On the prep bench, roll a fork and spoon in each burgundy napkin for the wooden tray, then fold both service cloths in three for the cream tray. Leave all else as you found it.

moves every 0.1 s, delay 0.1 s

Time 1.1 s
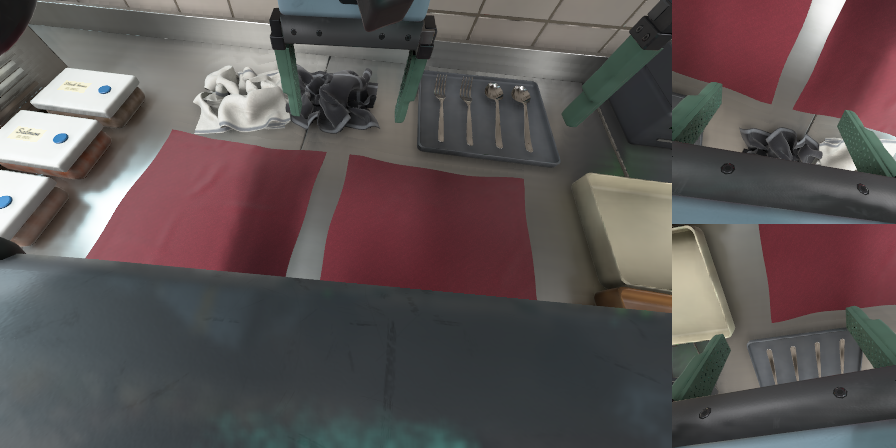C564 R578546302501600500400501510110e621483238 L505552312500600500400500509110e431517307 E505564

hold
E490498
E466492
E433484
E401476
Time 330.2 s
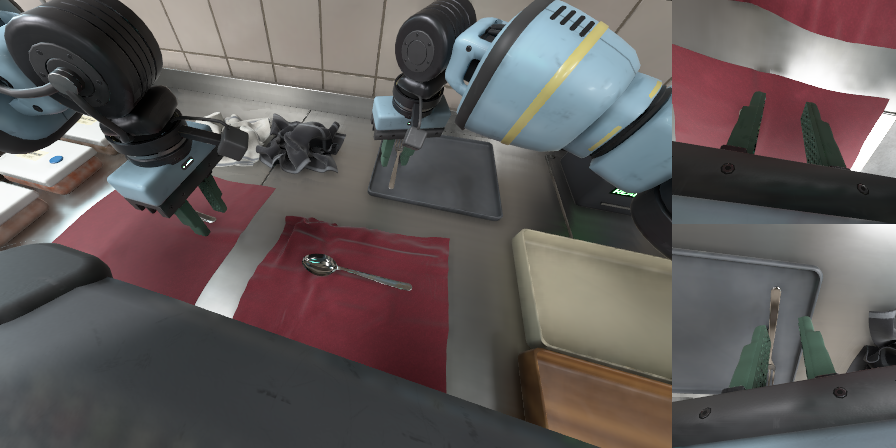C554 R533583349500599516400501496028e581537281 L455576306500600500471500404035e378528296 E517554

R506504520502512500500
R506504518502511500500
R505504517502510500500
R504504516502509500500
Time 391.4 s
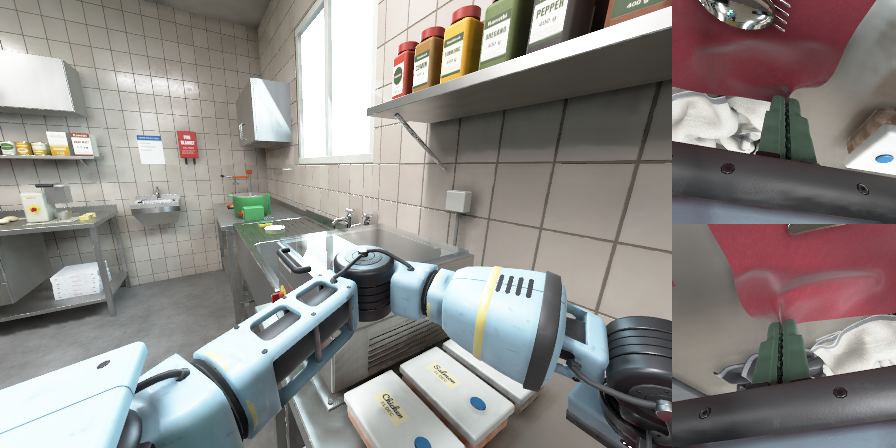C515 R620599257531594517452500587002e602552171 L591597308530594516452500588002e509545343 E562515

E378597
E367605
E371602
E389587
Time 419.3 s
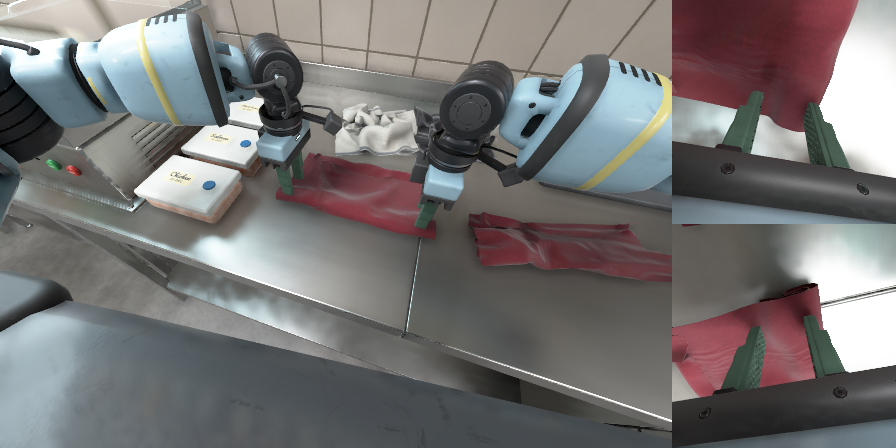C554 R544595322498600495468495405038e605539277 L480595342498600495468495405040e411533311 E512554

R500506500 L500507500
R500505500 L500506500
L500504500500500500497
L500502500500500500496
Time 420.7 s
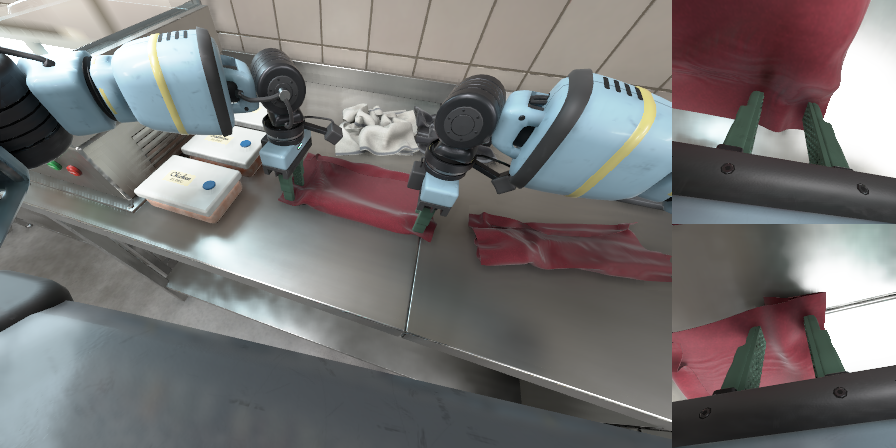C554 R544599322499600495468495405038e605541277 L480599342498600495468495405039e411535311 E512554

R500501500
L500501501500500500510
hold
hold
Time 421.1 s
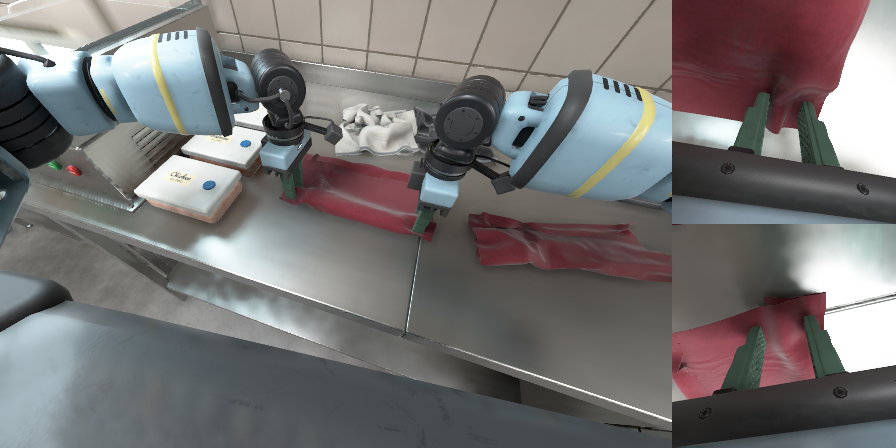C554 R544599322499600495468495405038e605541277 L480599342498600495468495405032e411535311 E512554

hold
hold
hold
hold
R500501500 L500502500
R500502500
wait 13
R500502500500500500495 L500502499500500500494
R500502499500500500490 L500502498500500500490
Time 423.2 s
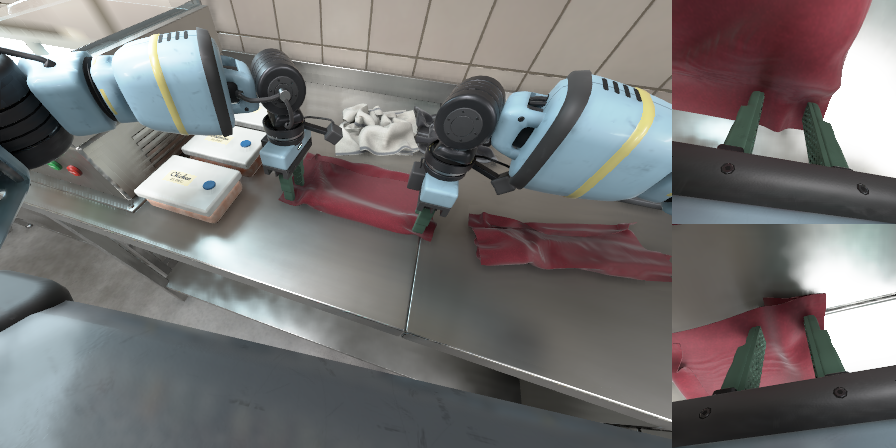C554 R544599322498600495468495405038e605541277 L480599342498600495468495405038e411535311 E512554

R500501498 L499502498
R499501498500500500494 L499502498499500500493
R499502498 L499502498
R500502499500500500494 L499502499500500500495
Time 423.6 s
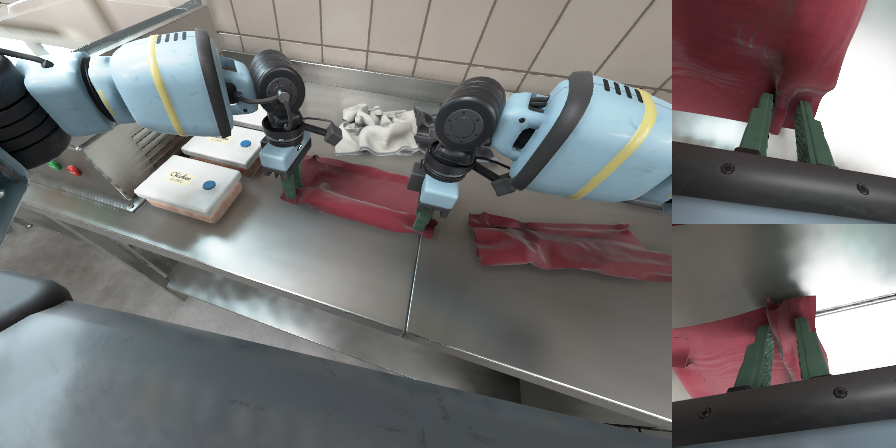C554 R544599321498600495468495405022e605541277 L480599341498600495468495405021e411535311 E512554

R500501498 L499502498
R500502498500500500495 L499502498500500500494
R500502499 L499502498
R500502499500500500496 L499503498500500500496
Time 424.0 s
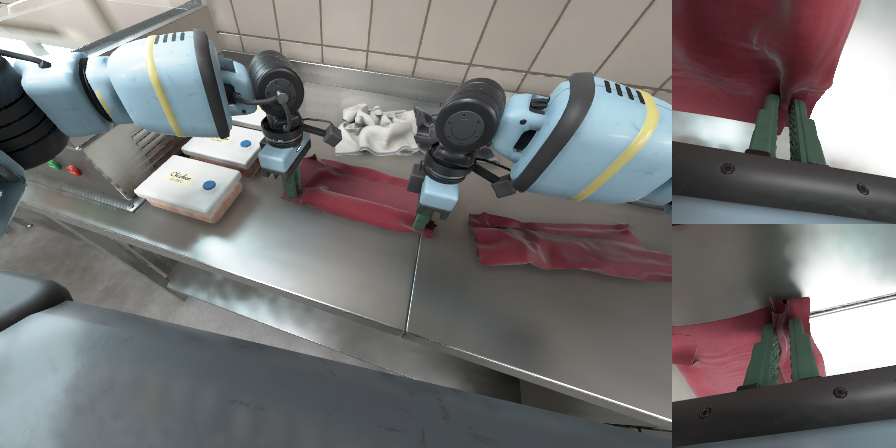C554 R543599321498600495468495405012e606541277 L479599341498600495468495405012e410535311 E512554

R499502498
R500502498 L499503498499500500495
R500502498 L498503498499500500495
R500502498 L498504498
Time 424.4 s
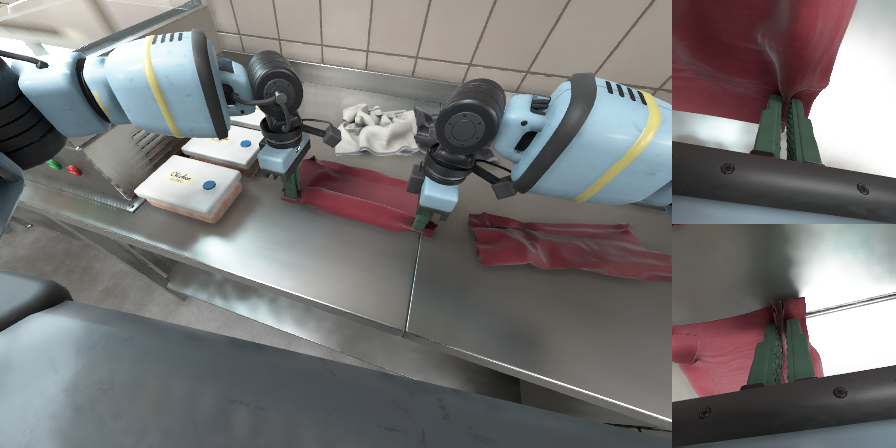C554 R543599320498600495468495405008e606541277 L479598340499600495468495405006e410535311 E512554

hold
hold
hold
hold
R500499500 L500500500500500501490
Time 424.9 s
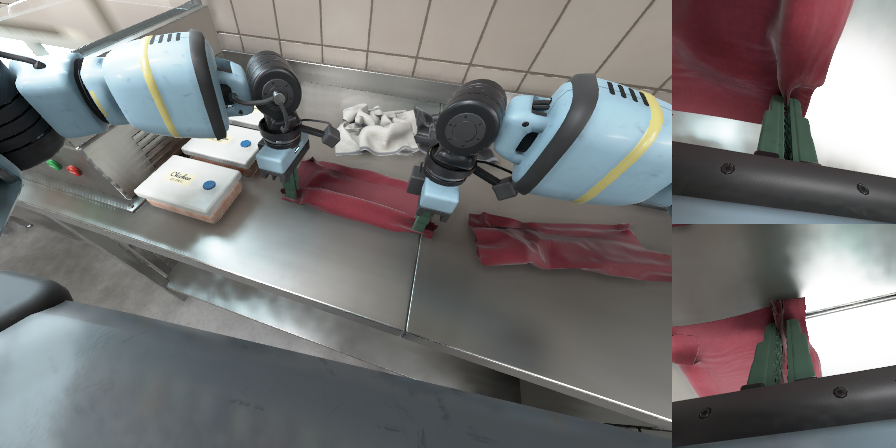C554 R543599319498600496468495405007e606541276 L479599339499600495468495405003e409535310 E512554

R500496500 L500496500
R500492501 L500492500501500500500
R500489501501500499495 L501489500
R500486501 L501487500
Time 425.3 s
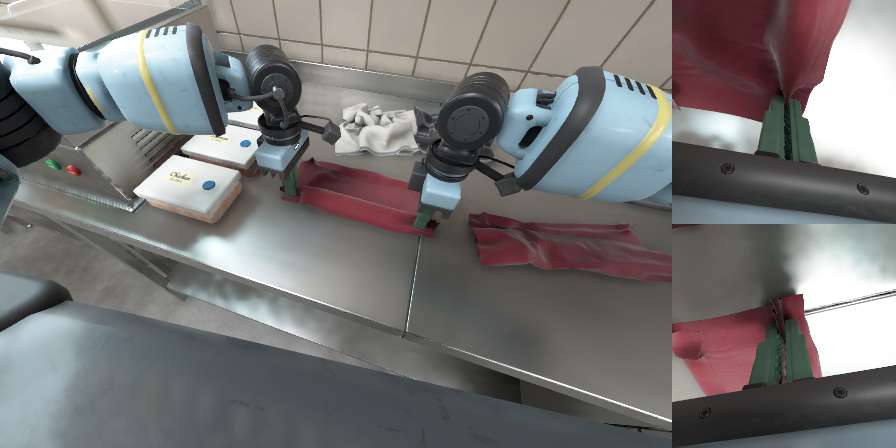C554 R543596320498600495468495405005e606540276 L479596339498600496468496405003e409534310 E512554

R500485500 L500485501501500500500
R500484500e499488500 L500483501
R500482500501500500500 L500482500
R500480500 L500480499501500499500
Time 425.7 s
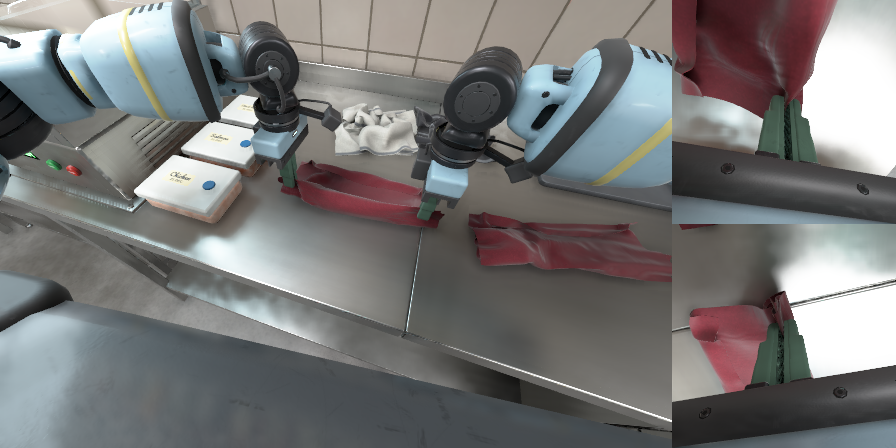C554 R543589320499600497468496405003e606536276 L479589339499600497468497405003e409531310 E512554

R500480499 L500479499
R499478499501500499500 L500478498
R499478498 L499478498e499487497
R499477497 L499478498501500500500e500485497
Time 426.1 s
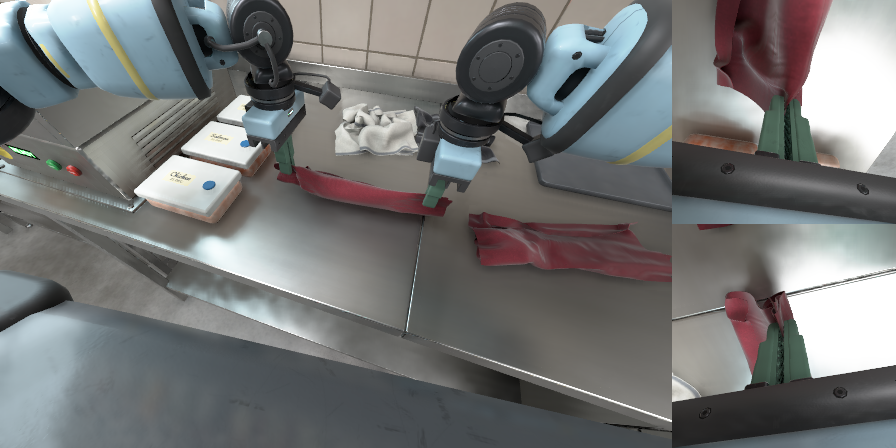C554 R543580319500600498468498405003e605532276 L479580339500600498468498405003e408528309 E512554

R499477497 L499477497
R499478497501500500500 L499477496
R499478497 L499477497
R499479497 L499479497501500500500
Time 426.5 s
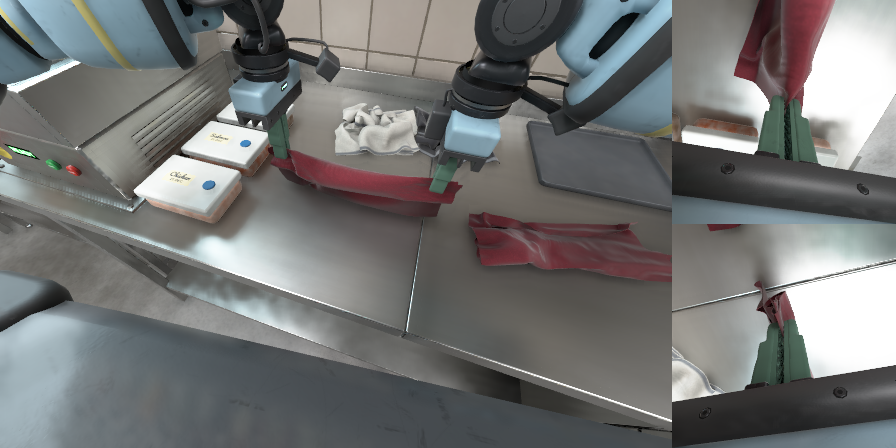C554 R542570318499600499468499405003e605527276 L479570338500600499468499405003e408522308 E512554

R499481497500500499500e498487498 L499481497
R499483497 L499483497
R499486497 L499486498
R500492498 L500492499
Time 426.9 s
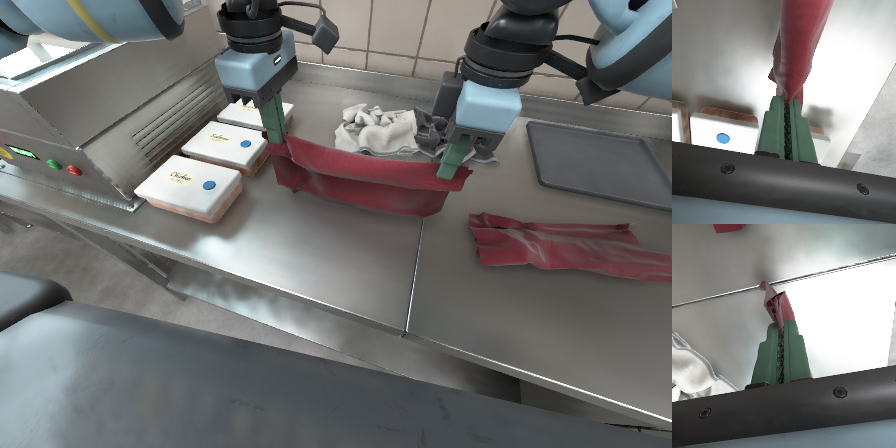C554 R542562317500600499468499405003e604522275 L478562336500600500468500405003e408518306 E512554

hold
L500500500
hold
R500501500501500500500
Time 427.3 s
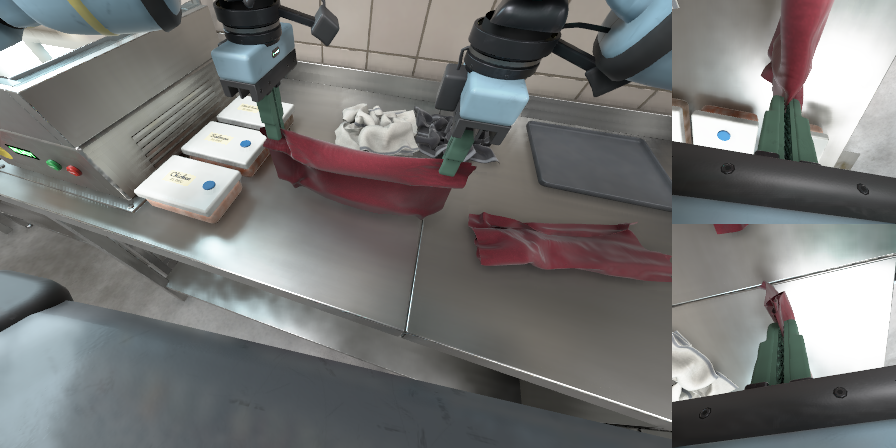C554 R542560316500600499468499405003e604521275 L478560336500600500468500405003e408517306 E512554

hold
R500500500
hold
hold
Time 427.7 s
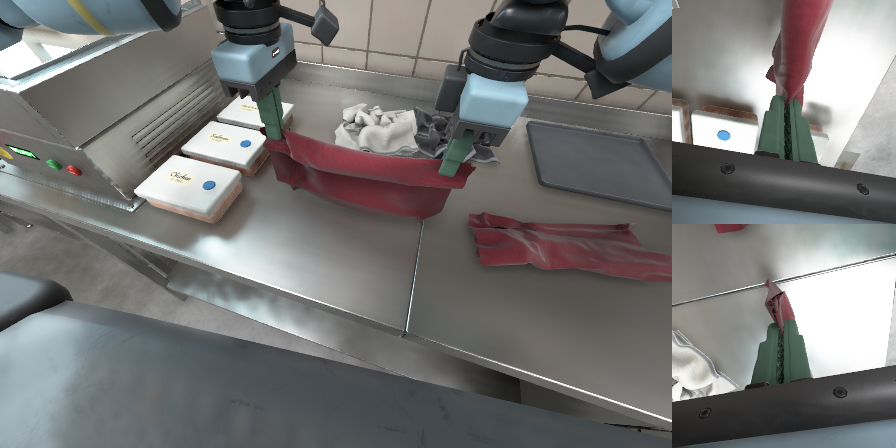C554 R542560317500600500468500405003e604521275 L478560336500600500468500405003e408517306 E512554

hold
hold
hold
hold
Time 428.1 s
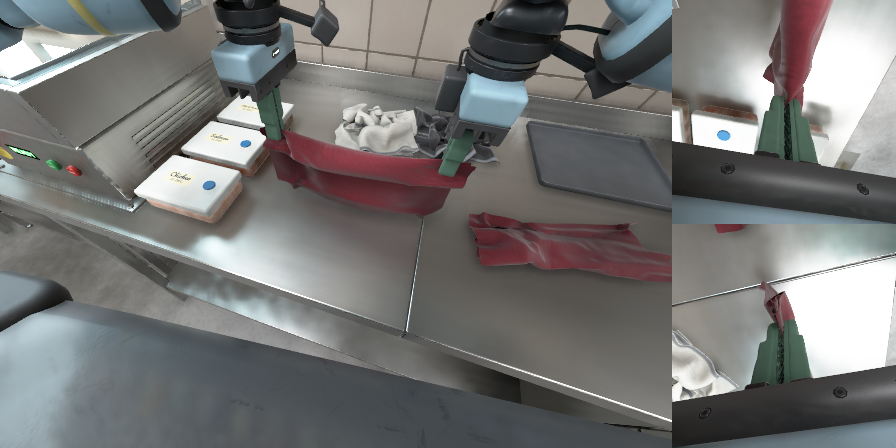C554 R542560317500600500468500405003e604521275 L478560336500600500468500405003e408517306 E512554

hold
hold
R499499495499500500500 L498500495
R497499490497500501500 L497499490498500500500
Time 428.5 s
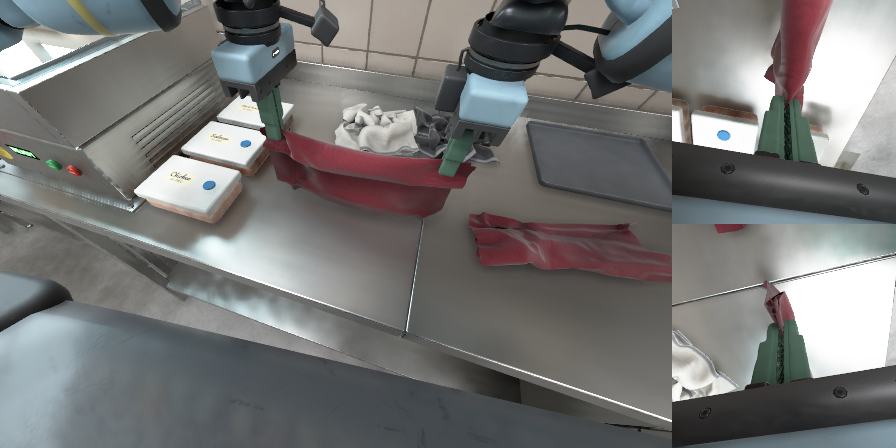C554 R542560317500600500468500405003e604521275 L478560336500600500468500405003e408517306 E512554

R496499488497500501500 L496498488497500501500
R496499487497500501500 L495499487497501501500
R496499485497500501500 L495499485497500501500
R495499484496500501500 L494499484496500501500
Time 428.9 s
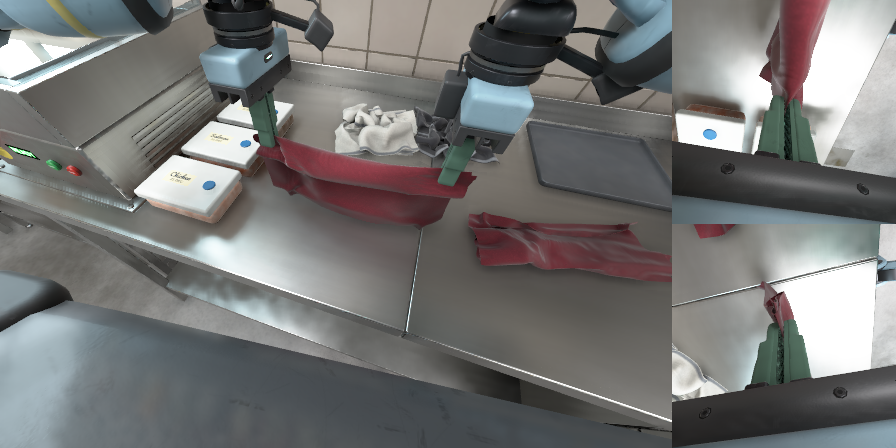C554 R540560311499600496468495405003e605521274 L476560330499600496468496405003e406517305 E512554

R494499482496500501500 L494499483496500501500
R494499481496500501500e502498498 L494500481496500502500
R494499480496500502500e503497497 L493500480496500502500e494497496
R493499478495500502500 L493499479496500501500
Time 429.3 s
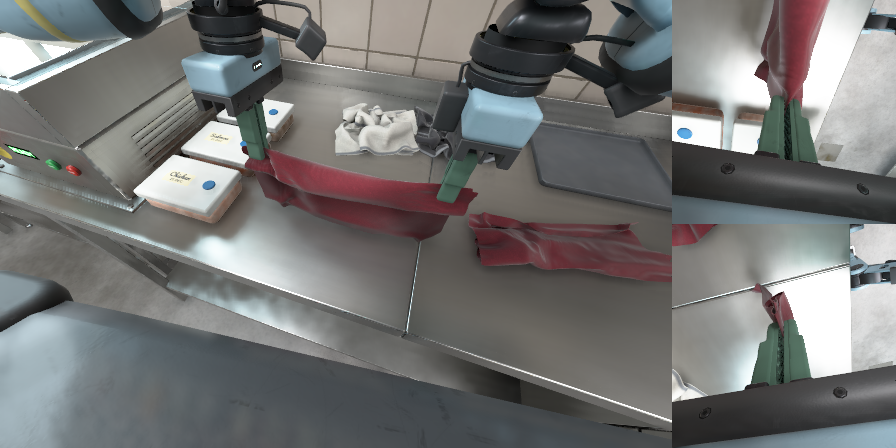C554 R537559303497599490468489406003e605521274 L474560322496599490468489406003e403517304 E512554

R493500477495500501500 L492499477495500501500
R492500476495500501500 L491500476495500502500
R491500474495500502500 L491500474495500502500
R491500471494500502500 L491499471494500502500
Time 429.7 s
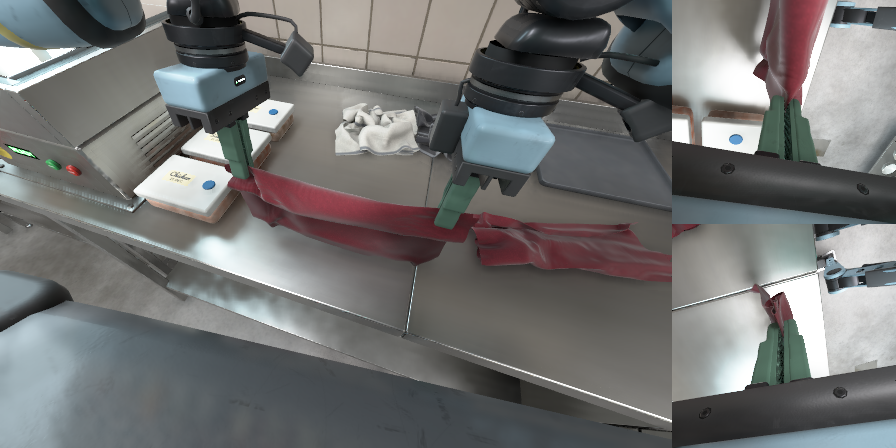C554 R533559292494598483469482407003e606521273 L470560312494598484469483407003e399517302 E512554

R490500467493500502500 L490499468494500502500e490497493
R489500464493500502500e500497499 L488500465493500502500
R488500463493500502500 L487501463493500502500
R488500464493500502500 L487500463493500502500
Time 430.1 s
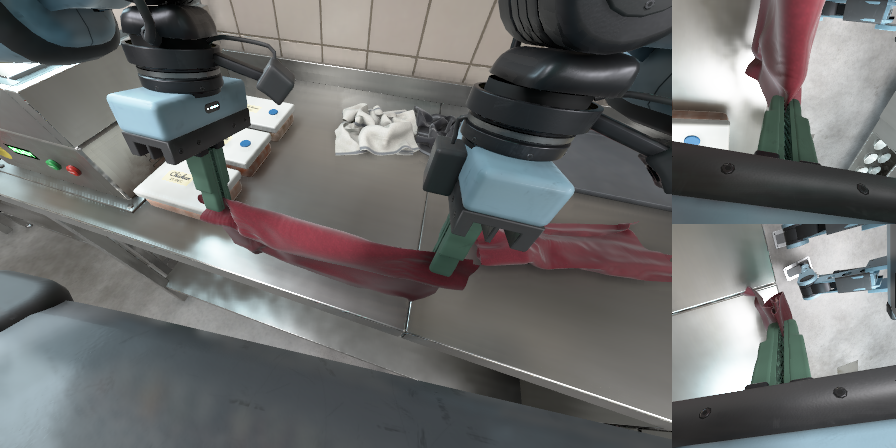C554 R529559277491596474469473409003e606521273 L465560297491596474470473409003e395517299 E512554

R490501467493500502500 L489501468493500502500
R492502473493500502500 L491502474493500502500
R494507481495500502500 L494507481495500502500
R496513487 L496513487
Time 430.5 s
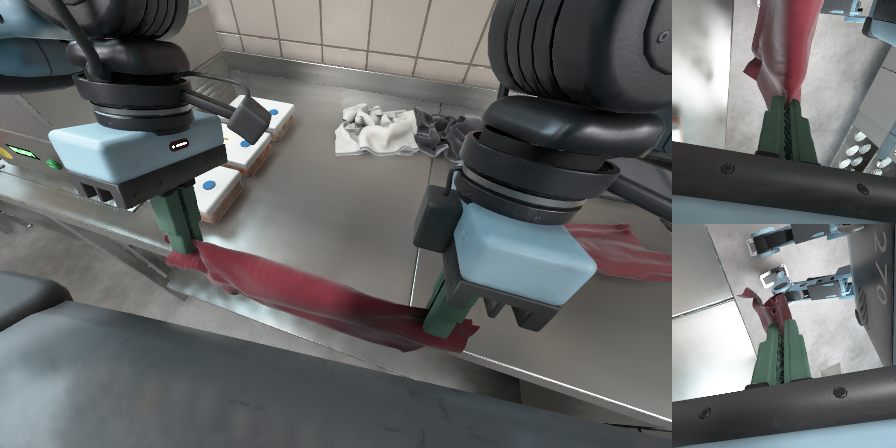C554 R524560264489593465470463412003e606522274 L461561284489593465470464412003e390518297 E512554

R498518493 L498518493
R499519498 L499520498e497506500
R501519503 L501519503
R502517507e502506499 L503516507
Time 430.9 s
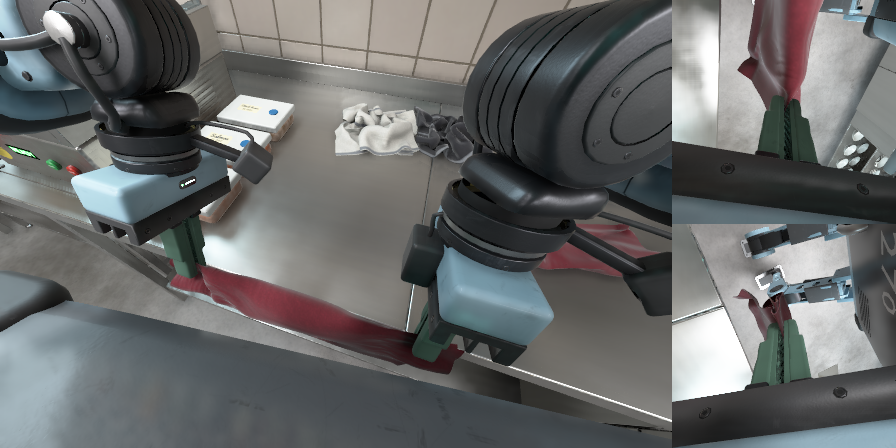C554 R523568262488593464470462412003e606526275 L460568281488593464471463412003e389521297 E512554

R504511513503500499500e504501499 L504511513502500499500
R506506519505500498500e503499499 L506506519505500498500
R508503524506500498500 L508503524506500498500
R510502528506500498500 L510503528506500498500
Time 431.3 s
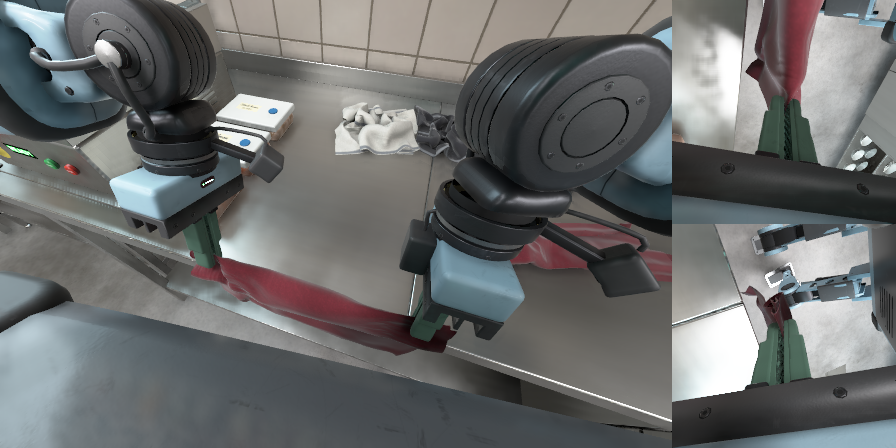C554 R525572267489594467470466411003e607527275 L461572286490594468470466411003e390523298 E512554

R510504530506500498500 L510504529506500498500
R509506529506500498500 L510505529506500498500e508499505
R509508529506500498500 L509507529507500498500e509499505
R509509529507500498500 L509510529507500498500e507502505
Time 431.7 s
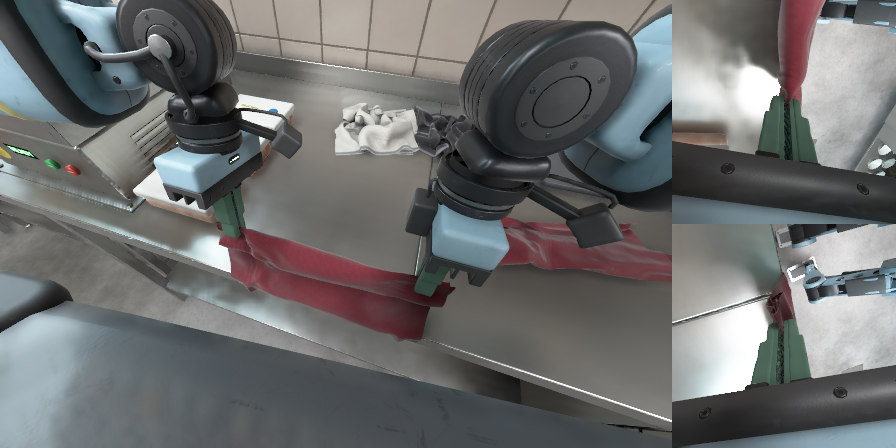C554 R530575281493597477469476408003e608528274 L466575301493597477469476408003e394524301 E512554

R509511528507500498500 L510511528507500498500e506504505
R509511528507500498500 L510511528507500498500e507503505
R509510526508500498500 L508510526507500497500
R508508524508500497500 L508509524508500497500
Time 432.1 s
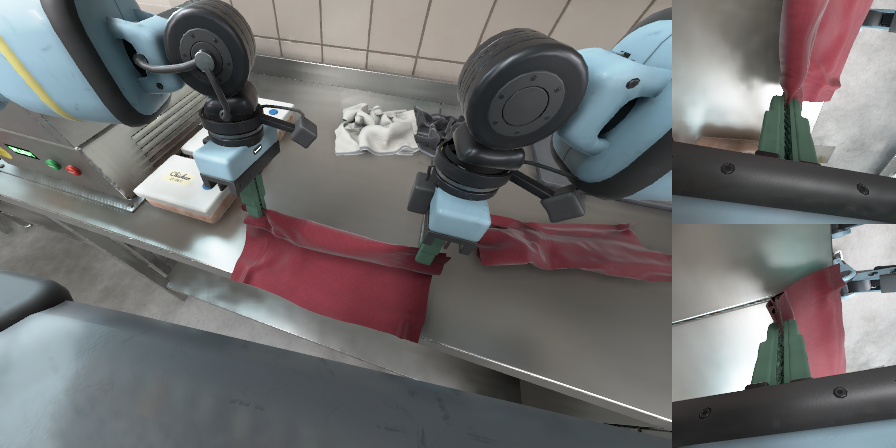C554 R534580294496599487468486406003e608530274 L471580313495599487468486406003e397525303 E512554

R507507523509500497500 L508507523509500497500
R506506522510500497500 L507506522510500497500
R507506521510500497500 L507505521510500496500
R506505519510500497500 L507505519510500496500
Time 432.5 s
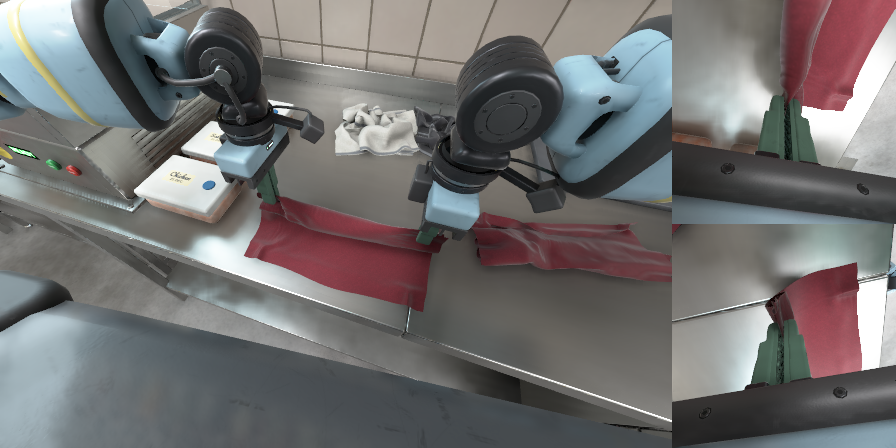C554 R537583304500600501468501405003e608530274 L474583323500600501468501405003e399527304 E512554

R505504517510500497500 L505504517510500497500
R505504514509500497500e501497499 L504504514509500497500
R504505512509500497500e500496499 L504504512509500497500e499501499
R503504510509500497500 L503504510509500497500e496499498
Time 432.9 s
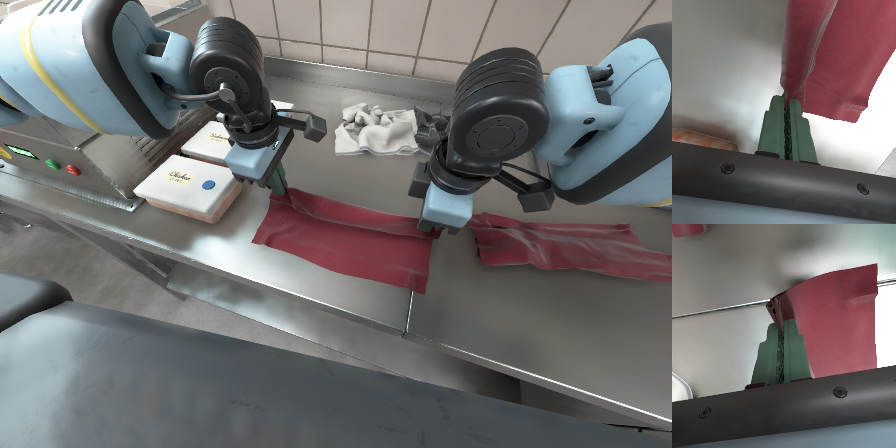C554 R540585311505599515469516406003e608529274 L476585330505599515468516406003e398528304 E512554

R503504508508500498500 L503504509508500497500
R502504507507500498500 L502504508508500497500
R502504507507500498500 L502504507507500498500
R501503506507500498500 L502503505507499498500
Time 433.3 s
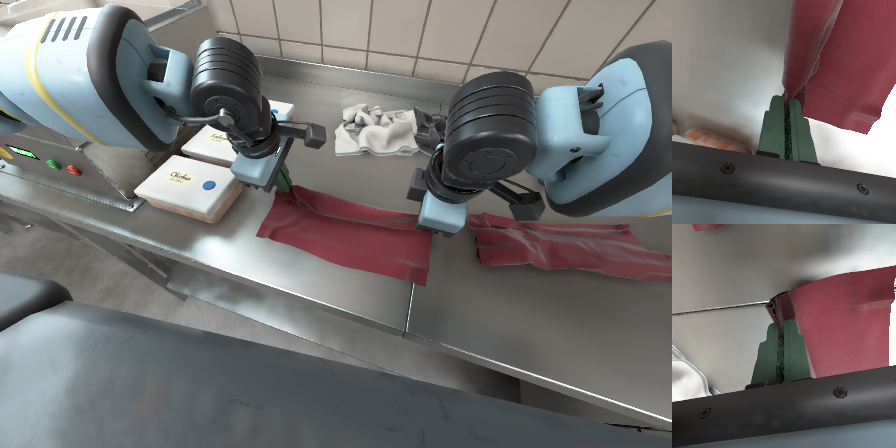C554 R541587315509596527470528409003e608529274 L478587334509596527469529409003e397529304 E512554

R502503504506500498500 L502503504506500498500
R501503503506500498500 L501502503505500498500
L500501502504500499500
hold
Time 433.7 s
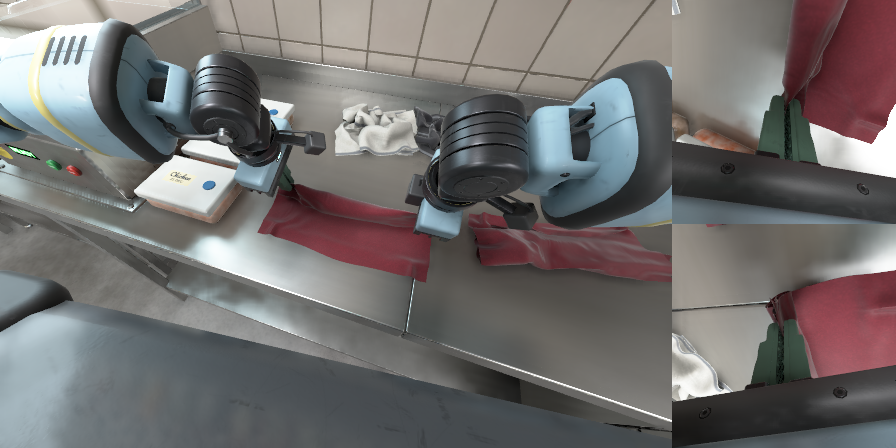C554 R542589317512593535471537412003e608530274 L478588336512593535470537412003e396530304 E512554

hold
hold
hold
R500500500500500500510 L500500500500500500510
R500500500500500500506 L500500500500500500506
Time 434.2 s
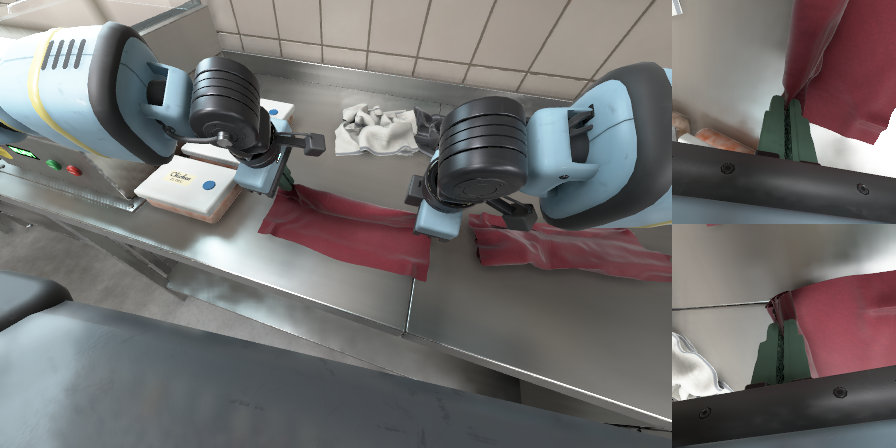C554 R542588317512593535471537412003e608530274 L478589336512593536470538412003e396531303 E512554

hold
hold
hold
hold
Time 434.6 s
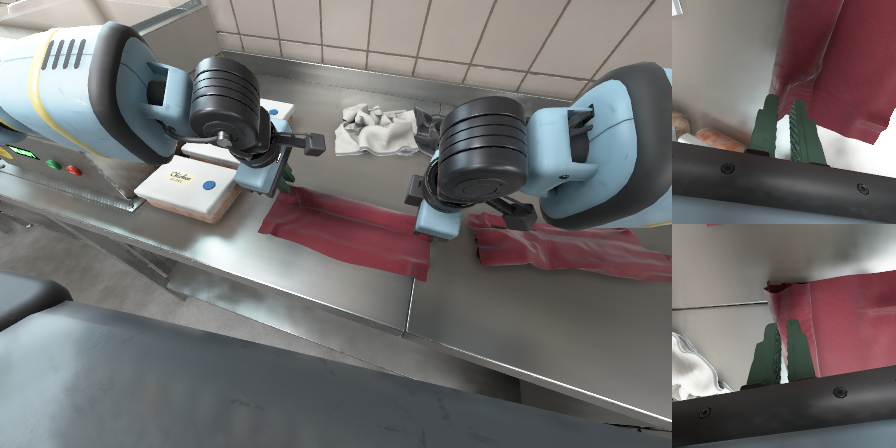C554 R542588317512593535471537412008e608530274 L478589336512593536470538412008e396531303 E512554

R500500500500500500506 L500500500500500500506
hold
hold
R501499500
R501499500500500500504 L500500500500500500504
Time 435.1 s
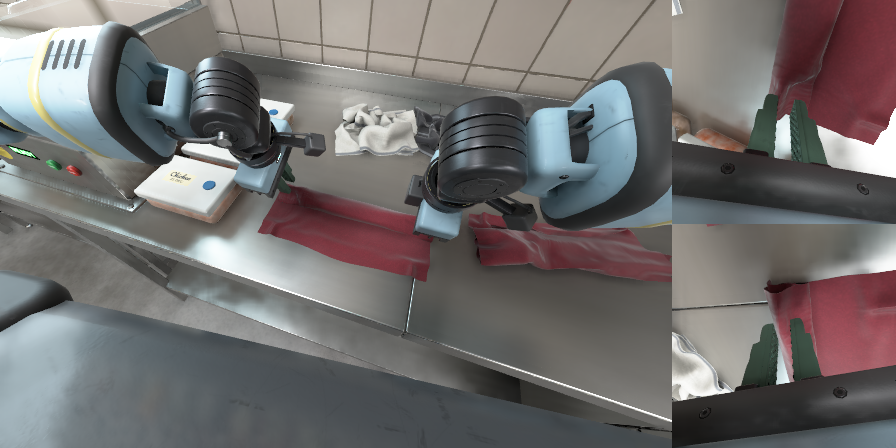C554 R542588317512593535471537412014e608530274 L478589336512593536470538412014e396531303 E512554

hold
hold
L500499500
R499499500
R499497499 L500497499
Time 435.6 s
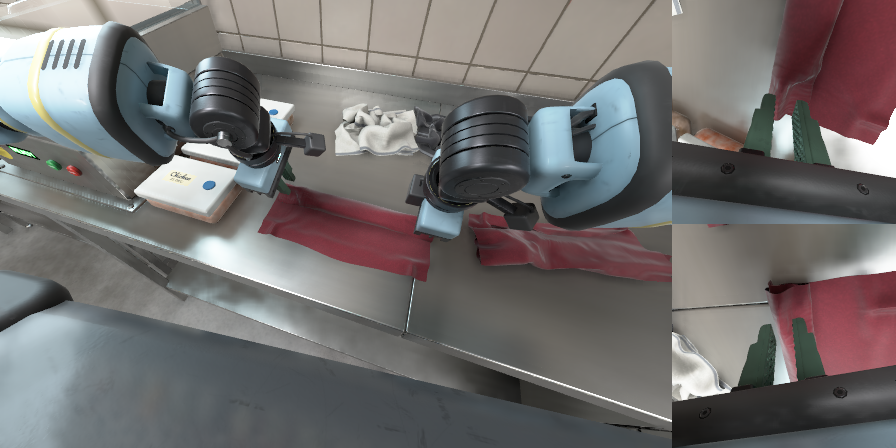C554 R542588317512593535471537412018e608530274 L478588336512593536470538412018e396531303 E512554

R499495498 L499495497
R499493497 L499493497
R499492496 L499493497
R500493497 L499493497
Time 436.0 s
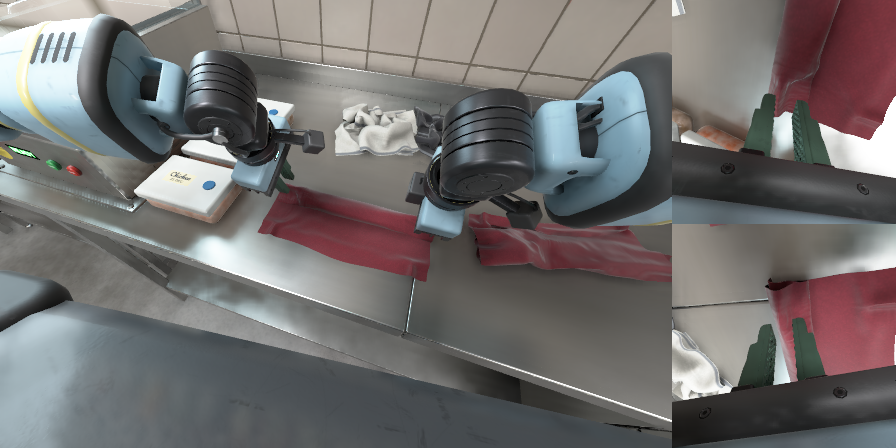C554 R541586316512593535471537412018e608529274 L478586335512593536470538412018e395530303 E512554

R500493497500500500503 L499493497500500500503
R499493498 L499493498
R499494499 L500494499500500500505
R500496500 L500495499
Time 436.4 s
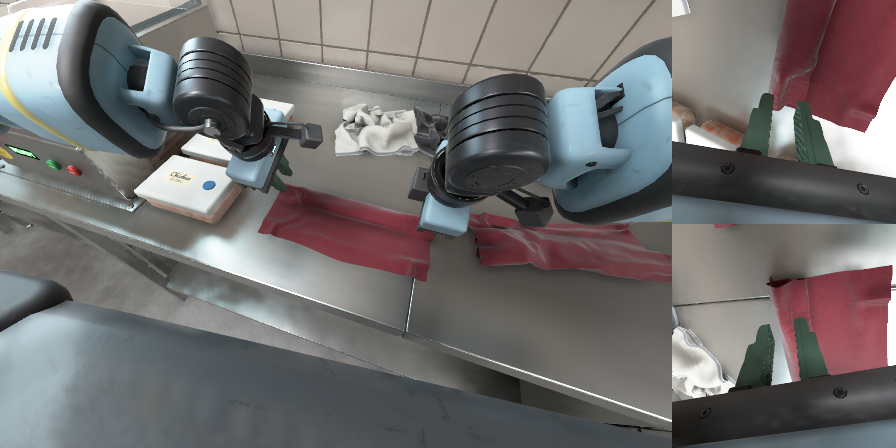C554 R541583314512593535471537412021e608527273 L478583334512593536470538412021e395528302 E512554

R500497500500500500506 L500496500500500500504
R501498501 L500496501
R501498502500500500504 L500497502499500500504
R501498502 L500498502
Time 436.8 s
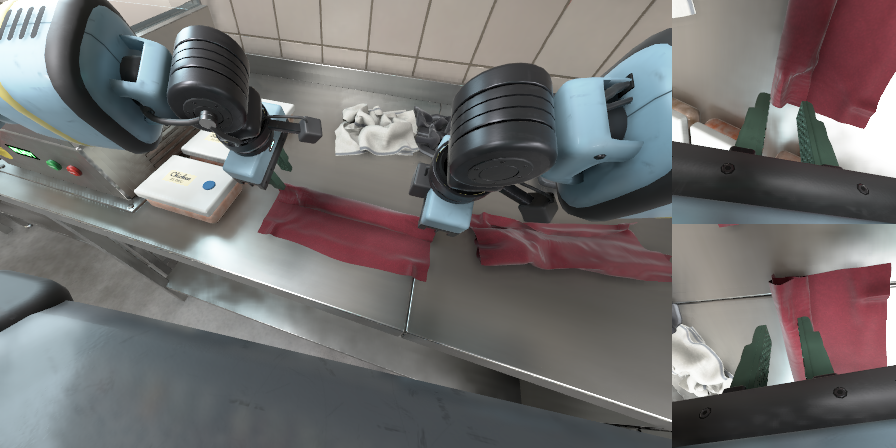C554 R541581315512593535471537412027e608526273 L478581334512593536470538412027e395528302 E512554

R501499502499500500503 L500499502499500500503
R501501501494500502500 L500500501494500502500
R500503499489500504500 L500502499489500504500
R500505498486500505500 L500505499486500505500
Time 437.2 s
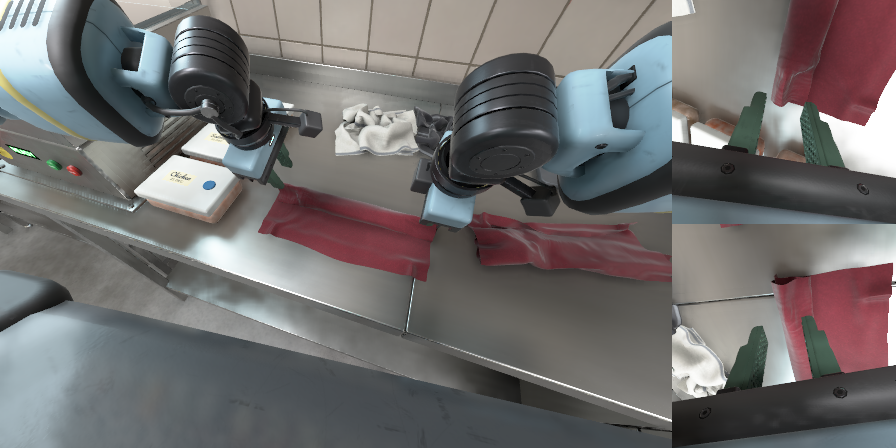C554 R542581315510594532470533411034e609527273 L478581335511594531470533411034e396527303 E512554

R500507498484500505503e501505501 L499508498484500505503e514498507
R499509498484500505500 L499508497484500505500
R499509498486500504500 L499507498486500505500
R500508498488500504500 L499508498488500504500
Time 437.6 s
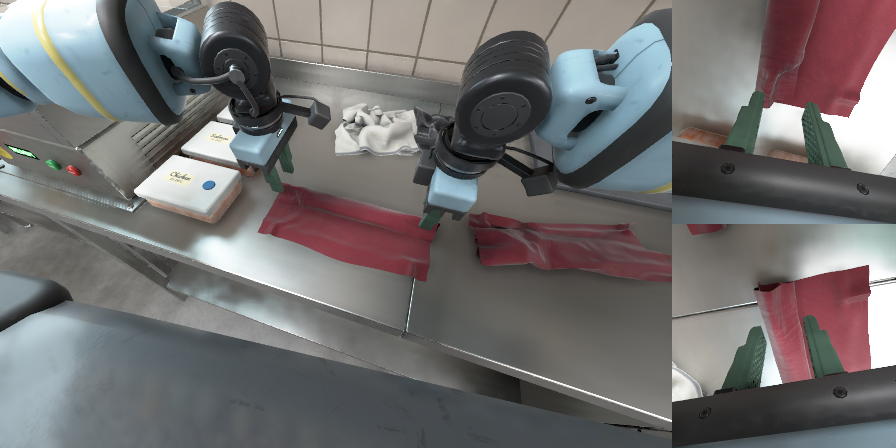C554 R541584314503600509468509406037e608529274 L477583334503600509468510406037e401527306 E512554

R500506499491500503500 L499507498490500503500
R500504500495500501500
L500501500
L500500500500500500500
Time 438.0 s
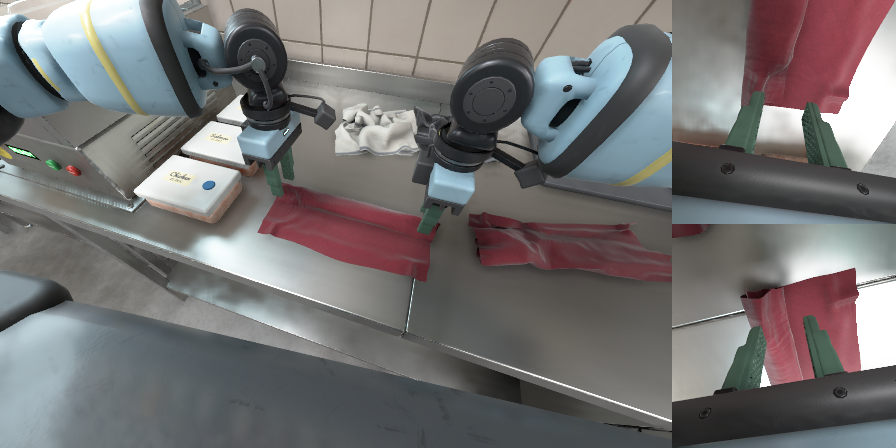C554 R541587314499600495468495405037e607533275 L477586333499600495468495405037e405528308 E512554

hold
R500501501 L500501501
R502503505 L501504506
R503506509 L502507512
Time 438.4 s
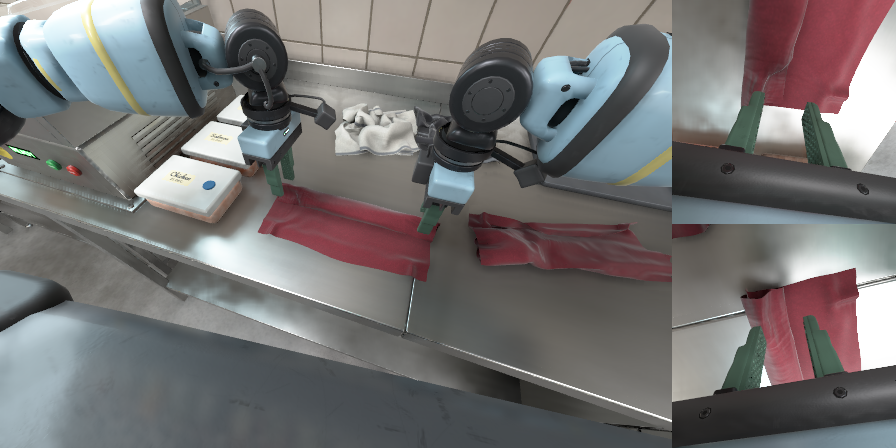C554 R541587314499600495468495405037e607533275 L477586333499600495468495405037e406529308 E512554

R504509511 L503509515
R504510512 L503510516
R504510511 L502511514
R503511508 L502511510
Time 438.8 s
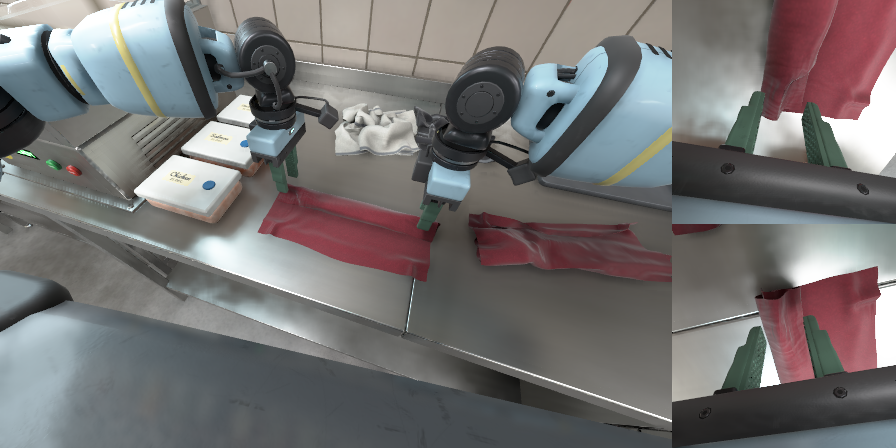C554 R543590318499600495468495405037e606535276 L478590340499600495468495405037e409531309 E512554

R502511504 L501511505
R501511501 L500512502
R500510500 L500512500
R500510500 L500510500
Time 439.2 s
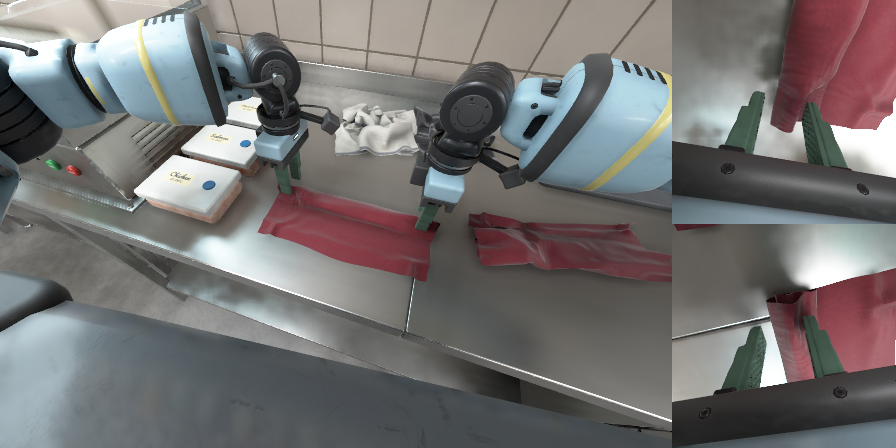C554 R544595320499600495468495405037e606538277 L479595342499600495468495405037e410534310 E512554

R500508500 L500509500
R500506500 L500507500
R500504500 L500504500
hold
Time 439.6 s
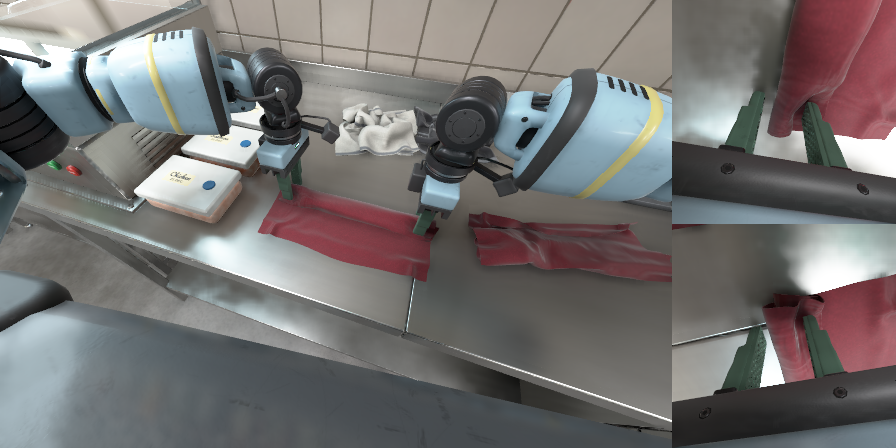C554 R544599320499600495468495405037e606540277 L479599342499600495468495405037e410535311 E512554

hold
L500502500
R500502501 L500503500
hold
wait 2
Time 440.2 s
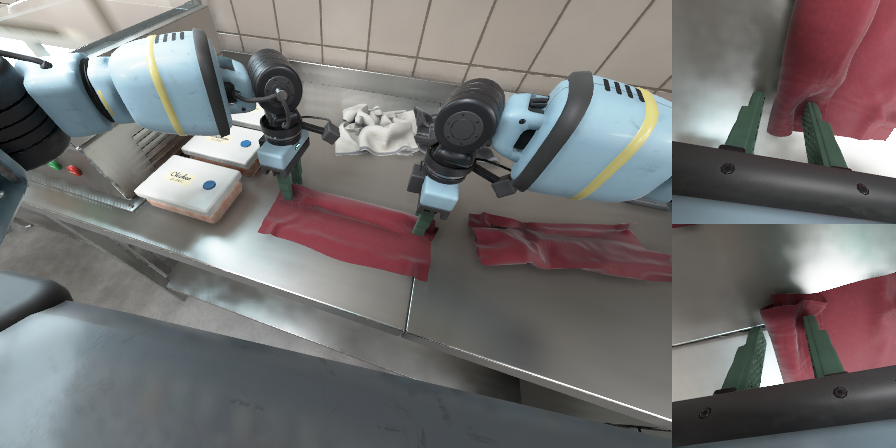C554 R544599321499600495468495405037e605540277 L479599342499600495468495405037e411536311 E512554

R500502500500500501493 L500503500500500500493
R500502499500500501487 L500503499500500500487
R500502499500500500500
R500502499500500500493 L499503500500500500494
L499503499
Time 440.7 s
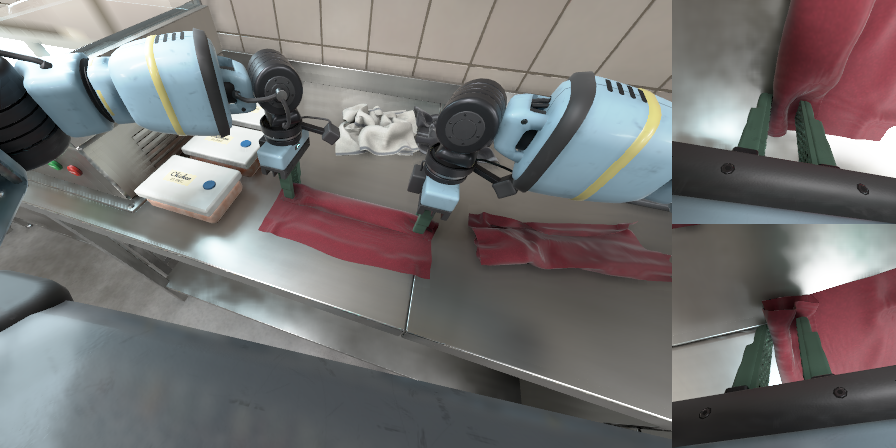C554 R544599320498600495468495405024e606540277 L479599342499600495468495405024e411536311 E512554

R501502500500500500494 L499503499500500500494
R500502499
R500503499500500499495 L499503499500500500495
R500503499
